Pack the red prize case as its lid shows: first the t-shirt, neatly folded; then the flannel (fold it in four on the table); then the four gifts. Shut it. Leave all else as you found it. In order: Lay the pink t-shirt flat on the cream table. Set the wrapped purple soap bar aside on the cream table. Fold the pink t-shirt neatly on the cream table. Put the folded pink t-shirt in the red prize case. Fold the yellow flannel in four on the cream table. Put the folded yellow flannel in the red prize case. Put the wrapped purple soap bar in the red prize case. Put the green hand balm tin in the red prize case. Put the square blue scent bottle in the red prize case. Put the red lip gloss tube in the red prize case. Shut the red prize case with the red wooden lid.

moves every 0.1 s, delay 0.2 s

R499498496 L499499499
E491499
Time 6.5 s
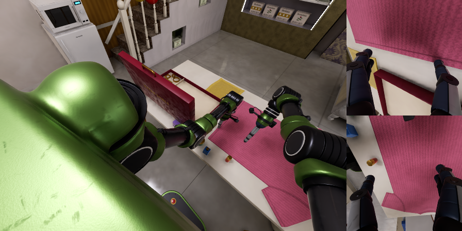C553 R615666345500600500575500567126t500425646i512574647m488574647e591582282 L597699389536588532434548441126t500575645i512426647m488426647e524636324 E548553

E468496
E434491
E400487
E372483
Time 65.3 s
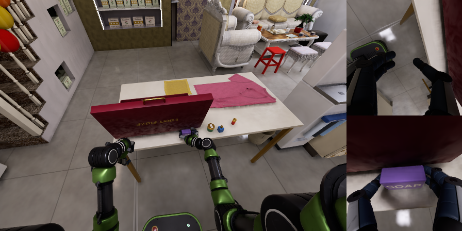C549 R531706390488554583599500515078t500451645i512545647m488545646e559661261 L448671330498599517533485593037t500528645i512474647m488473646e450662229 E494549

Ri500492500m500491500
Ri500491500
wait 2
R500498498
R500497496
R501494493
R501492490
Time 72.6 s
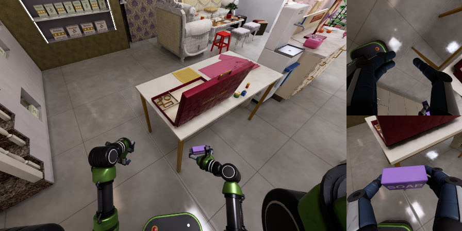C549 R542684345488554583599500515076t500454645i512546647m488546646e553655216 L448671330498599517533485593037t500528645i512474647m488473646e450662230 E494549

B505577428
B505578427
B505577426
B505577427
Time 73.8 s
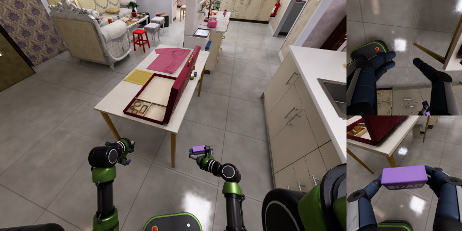C549 R543684345488554583599500515076t500454645i512546647m488546646e554655216 L448671330498599517533485593037t500528645i512474647m488473646e450662230 E494549

B503560443
B503556447
B503553450
B502549454
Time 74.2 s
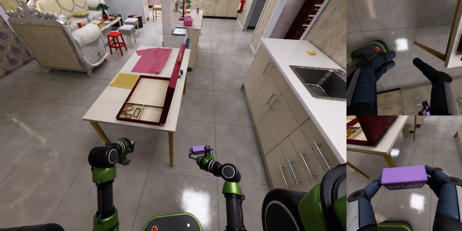C549 R543684345488554583599500515076t500454645i512546647m488546646e554655216 L448671330498599517533485593037t500528645i512474647m488473646e451662230 E494549

B501545458
B501540463
B501535467
B501530471
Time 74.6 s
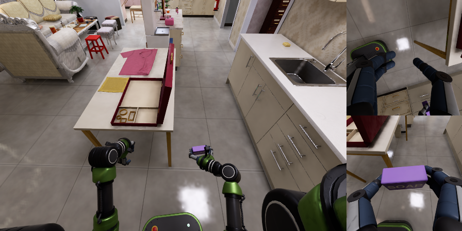C549 R543684344488554583599500515076t500454645i512546647m488546646e554655215 L448671330498599517533485593037t500528645i512474647m488473646e451662230 E494549

B501525476
B501520481
B500515486
B500510491
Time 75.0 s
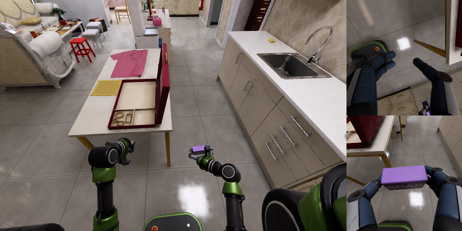C549 R543684345488554583599500515076t500454645i512546647m488546646e554655216 L448671330498599517533485593037t500528645i512474647m488473646e451662230 E494549

hold
B500505499
B500513500
B500526500
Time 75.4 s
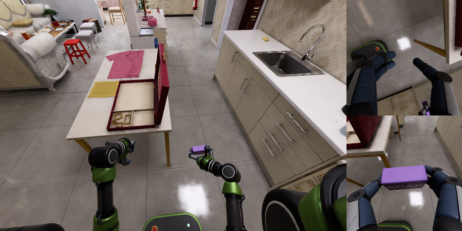C549 R543684345488554583599500515076t500454645i512546647m488546646e555655216 L448671330498599517533485593037t500528645i512474647m488473646e451662230 E494549

B500537500
B500547499
B500555499
B500562500
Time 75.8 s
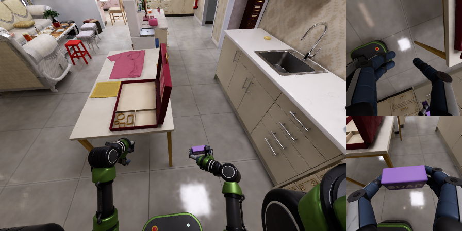C549 R541684344487554583599500515076t500454645i512546647m488546646e551655215 L446671330497599517533485593037t500528645i512474647m488473646e447662229 E494549

B500566500
B500568500
B500569499
B500569499
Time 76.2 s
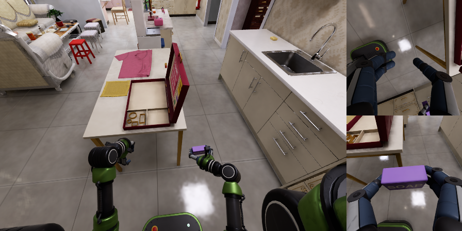C549 R542684344488554583599500515076t500454645i512546647m488546646e553655215 L448671330498599517533485593037t500528645i512474647m488473646e450662230 E494549

B500567499
B500562500
B500556500
B500548500
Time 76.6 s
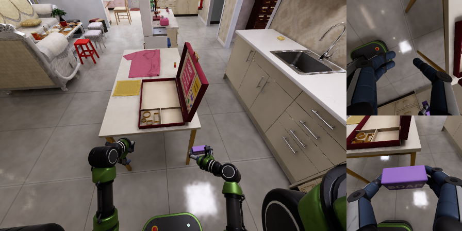C549 R543684344488554583599500515076t500454645i512546647m488546646e554655215 L448671330498599517533485593037t500528645i512474647m488473646e450662230 E494549

B500539500
B500528500
B500517500
hold
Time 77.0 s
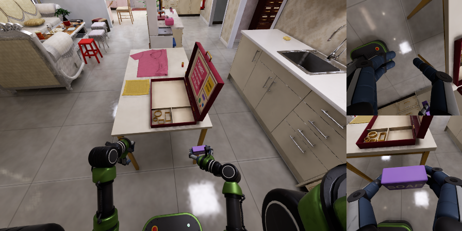C549 R543684344488554583599500515076t500454645i512546647m488546646e555655215 L448671330498599517533485593037t500528645i512474647m488473646e451662230 E494549

hold
hold
hold
hold
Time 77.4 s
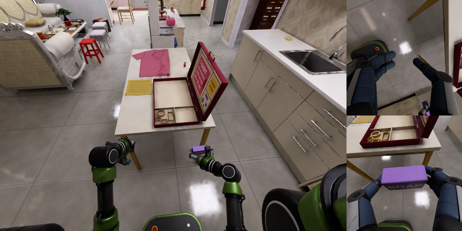C549 R543684344488554583599500515076t500454645i512546647m488546646e554655216 L448671330498599517533485593037t500528645i512474647m488473646e451662230 E494549

hold
hold
B500507500
B500518500
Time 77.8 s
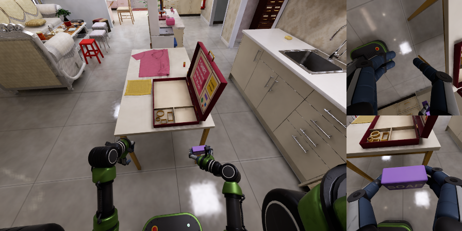C549 R542684344488554583599500515076t500454645i512546647m488546646e554655215 L448671330498599517533485593037t500528645i512474647m488473646e450662230 E494549

B500531500
B500542500
B500551500
B500559500
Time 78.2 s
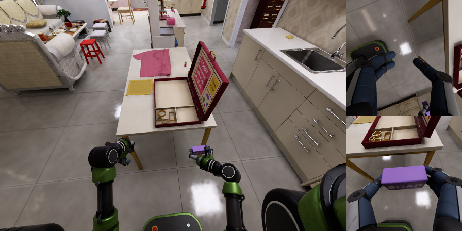C549 R541685344487554583599501515076t500454645i512546647m488546646e551655215 L446671330497599517533485593037t500528645i512474647m488473646e447662229 E494549

B500565500
B500568500
B500569500
B500569500
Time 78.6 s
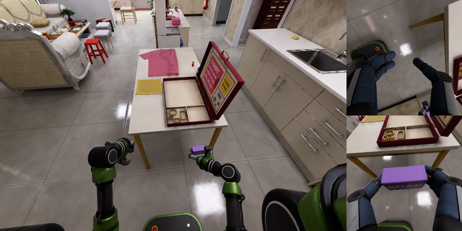C549 R542684344488554583599500515076t500454645i512546647m488546646e554655215 L447671330498599517533485593037t500528645i512474647m488473646e450662230 E494549

B500567500
B500562500
B500554501
B500546501
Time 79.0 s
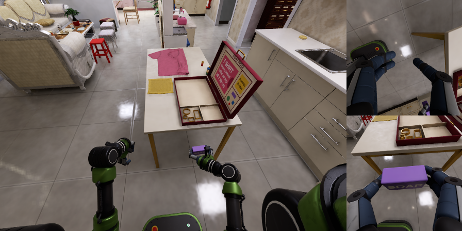C549 R543684344488554583599500515076t500454645i512546647m488546646e551655215 L448671330498599517533485593037t500528645i512474647m488473646e448662230 E494549

B500536500
B500525500
B500513500
B500505499
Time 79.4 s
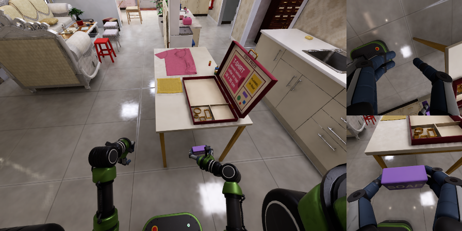C549 R543684344488554583599500515076t500454645i512546647m488546646e555655216 L449671330498599517533485593037t500528645i512474647m488473646e451662230 E494549

B500504495
B500509491
B500515486
B500521481
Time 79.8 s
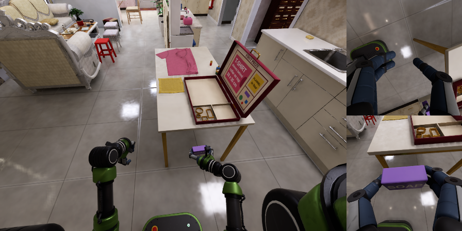C549 R543684344488554583599500515076t500454645i512546647m488546646e554655215 L448671330498599517533485593037t500528645i512474647m488473646e450662230 E494549

B500526476
B501531472
B501536468
B502540463
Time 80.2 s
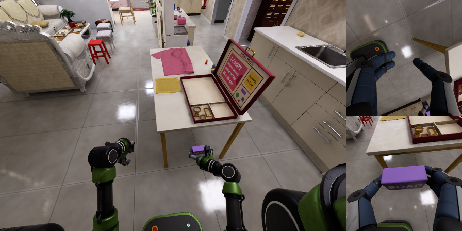C549 R542684344488554583599500515076t500454645i512546647m488546646e552655215 L448671330498599517533485593037t500528645i512474647m488473646e448662230 E494549

B502544459
B502547455
B502552452
B502556448
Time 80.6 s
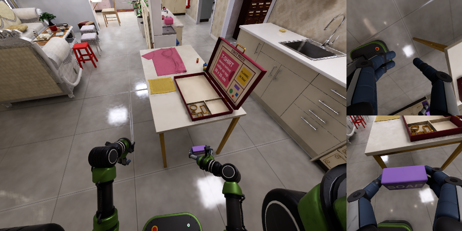C549 R542684345488554583599500515076t500454645i512546647m488546646e553655216 L447671330498599517533485593037t500528645i512474647m488473646e449662230 E494549

B503560445
B503562442
B504565439
B504568436
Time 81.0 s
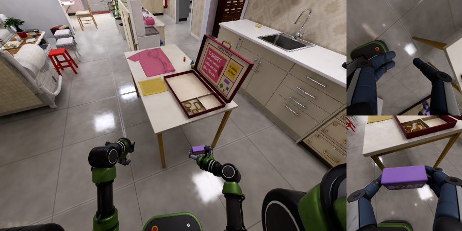C549 R542684345488554583599500515076t500454645i512546647m488546646e553655216 L447671330498599517533485593037t500528645i512474647m488473646e449662230 E494549

B505571434
B505573433
B505574431
B504575430
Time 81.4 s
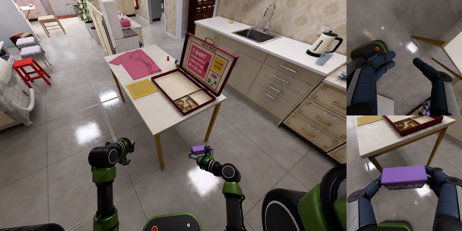C549 R542684345488554583599500515076t500454645i512546647m488546646e553655216 L447671330498599517533485593037t500528645i512474647m488473646e449662230 E494549

B505576428
B505578428
B505578427
B505578428
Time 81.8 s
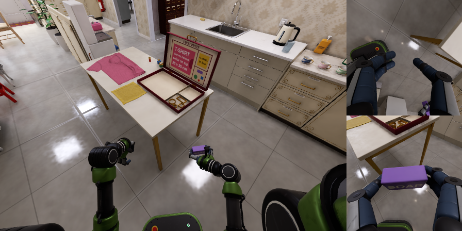C549 R542684345488554583599500515076t500454645i512546647m488546646e549655214 L448671331498599517533485593037t500528645i512474647m488473646e446662232 E494549

B505577428
B505577429
B505575429
B505574430
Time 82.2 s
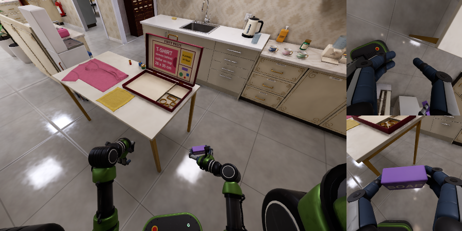C549 R542684345488554583599500515076t500454645i512546647m488546646e554655216 L448671331498599517533485593037t500528645i512474647m488473646e450662230 E494549

B505572432
B504571435
B504569437
B503566439
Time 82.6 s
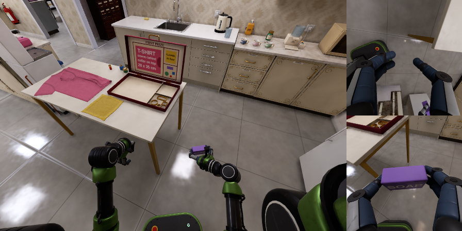C549 R542684345488554583599500515076t500454645i512546647m488546646e554655216 L448671330498599517533485593037t500528645i512474647m488473646e450662230 E494549

B504562441
B503559445
B503556448
B502552451
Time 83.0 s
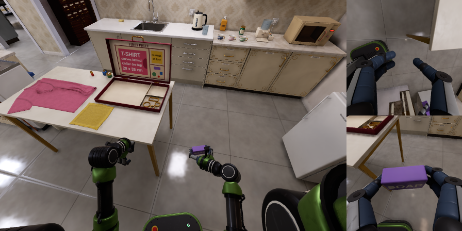C549 R543684345488554583599500515076t500454645i512546647m488546646e554655216 L448671330498599517533485593037t500528645i512474647m488473646e451662230 E494549

B502548455
B502544459
B501540463
B501535467
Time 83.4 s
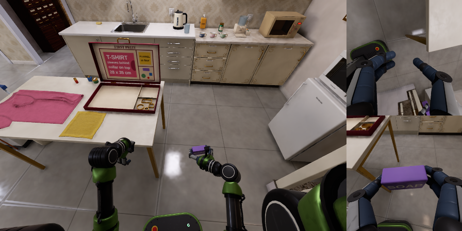C549 R543684345488554583599500515076t500454645i512546647m488546646e552655215 L448671330498599517533485593037t500528645i512474647m488473646e448662231 E494549

B501530472
B501525477
B500521481
B500516485
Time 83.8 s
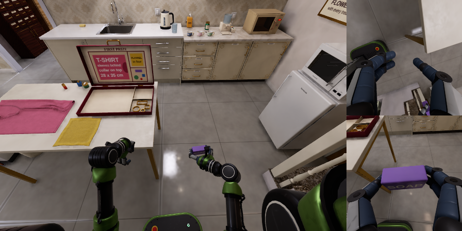C549 R543684345488554583599500515076t500454645i512546647m488546646e553655215 L448671330498599517533485593037t500528645i512474647m488473646e450662230 E494549

B500510490
B500505495
B500504499
B500510500
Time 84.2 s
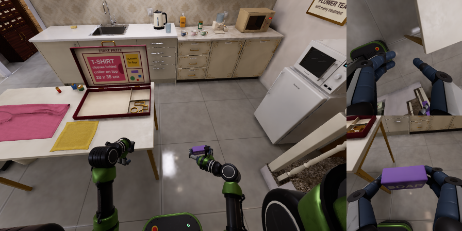C549 R543684345488554583599500515076t500454645i512546647m488546646e555655216 L448671330498599517533485593037t500528645i512474647m488473646e451662230 E494549

B500519501
B500530500
B500539501
B500548500
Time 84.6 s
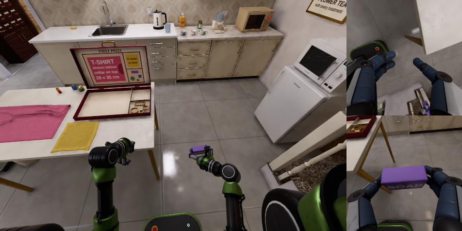C549 R541684344487554583599500515076t500454645i512546647m488546646e551655215 L447671330497599517533485593037t500528645i512474647m488473646e448662229 E494549

B500555501
B500561500
B500565501
B500568500
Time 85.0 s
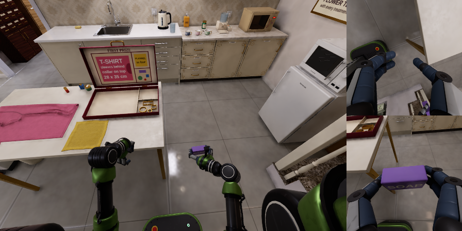C549 R542684344488554583599500515076t500454645i512546647m488546646e553655215 L447671330498599517533485593037t500528645i512474647m488473646e449662230 E494549

B500571501
B500572501
B500572501
B500571500
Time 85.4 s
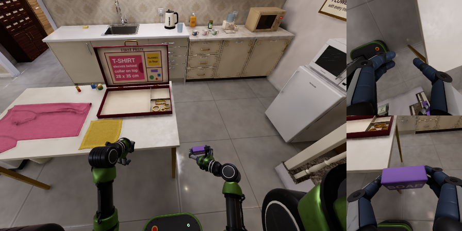C549 R542684344488554583599500515076t500454645i512546647m488546646e553655215 L448671330498599517533485593037t500528645i512474647m488473646e450662230 E494549

B500568500
B500563500
B500557501
B500550501
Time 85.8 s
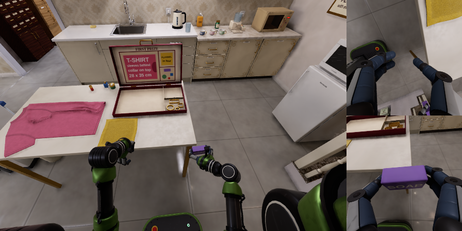C549 R543684344488554583599500515076t500454645i512546647m488546646e554655215 L448671330498599517533485593037t500528645i512474647m488473646e450662230 E494549

B500543501
B500534500
B500525500
B500516500
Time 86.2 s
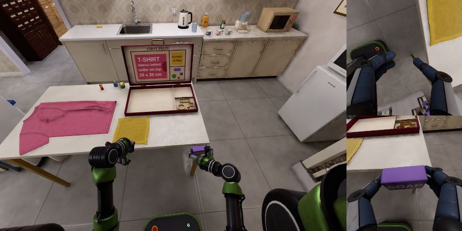C549 R543684344488554583599500515076t500454645i512546647m488546646e553655215 L448671330498599517533485593037t500528645i512474647m488473646e449662230 E494549

hold
hold
hold
hold
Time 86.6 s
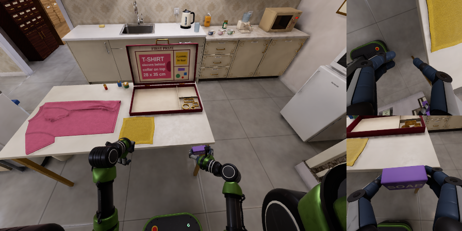C549 R543684345488554583599500515076t500454645i512546647m488546646e555655216 L448671330498599517533485593037t500528645i512474647m488473646e451662230 E494549

hold
hold
R501503518
R503507536500501500500
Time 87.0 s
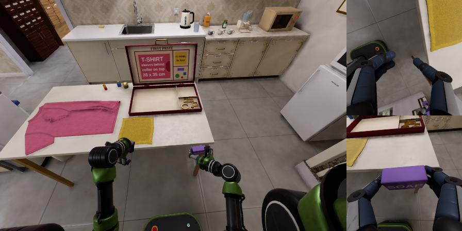C549 R542684344488554583599500515076t500454645i512546647m488546646e553655215 L447671330498599517533485593037t500528645i512474647m488473646e449662230 E494549

R505510552500502500500
R505512558
R505512558500502500500
R505512556500502500500
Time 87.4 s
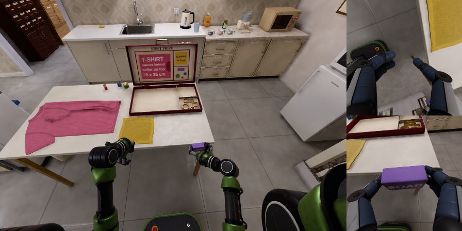C549 R543686353488554583599500514076t500454645i512546647m488546646e555658223 L448671330498599517533485593037t500528645i512474647m488473646e450662230 E494549

R504511552500503500500
R504511549
R503511547500503500500
R503512546
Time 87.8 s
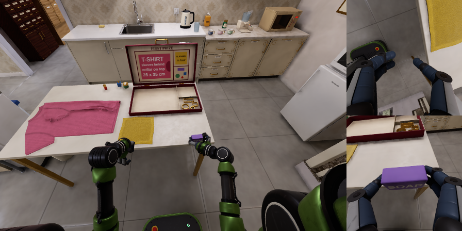C549 R544690370490555583599500512076t500454645i512546647m488546646e558662239 L448671330498599517533485593037t500528645i512474647m488473646e450662230 E494549

R502512545500502500500
R502512544500502500500
R502512542
R502511540
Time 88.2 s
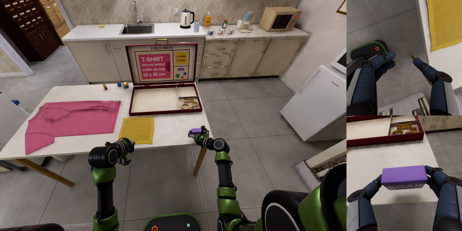C549 R545694384492555583600500509076t500454645i512546647m488546646e559662253 L448671330498599517533485593037t500528645i512474647m488473646e450662229 E494549

R502511536500501500500
R501511532
R501510525
R500510518
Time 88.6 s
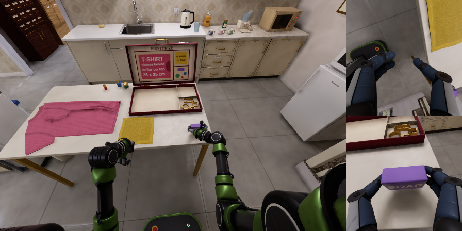C549 R546698398493555584600500508076t500454645i512546647m488546646e560660268 L448671330498599517533485593037t500528645i512474647m488473646e450662229 E494549

R500509513
R500509509
R500508507
R500508505
